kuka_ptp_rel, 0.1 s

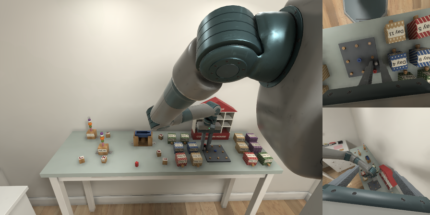R joints 68 32 -35 123 -92 87 19, 541 -34 598, 23 73 -65, 91 -40 -13, 128. L joints 38 25 -64 88 44 -87 62, 552 137 30, 0 0 -100, -16 99 0, 23. Torso joints 922. Base. Camera -265 318 662, 90 11 -43, 13 -99 4

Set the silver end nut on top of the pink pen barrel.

; hold
